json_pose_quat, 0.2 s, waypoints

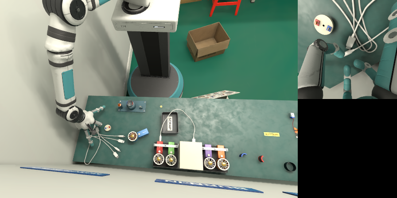R 634 -206 827, -1 0 -100, -3 -100 0, 30, tips 0 -23 133, 112 -37 130, 14 18 132, -14 19 133, -109 -35 133. Base. Camera 775 255 1681, -36 -18 -92, -16 98 -13
{"arm": {"position": [0.634, -0.206, 0.827], "rotation": [0.001, 1.000, -0.015, -0.003], "gripper": 0.030, "thumb": [0.000, -0.023, 0.133], "index": [0.112, -0.037, 0.130], "middle": [0.014, 0.018, 0.132], "ring": [-0.014, 0.019, 0.133], "little": [-0.109, -0.035, 0.133]}, "base": [0.000, 0.000, 0.000]}

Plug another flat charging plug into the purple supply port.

{"arm": {"position": [0.633, -0.206, 0.806], "rotation": [-0.002, 0.999, -0.039, 0.000], "middle": [0.014, 0.019, 0.132], "little": [-0.113, -0.036, 0.129]}}
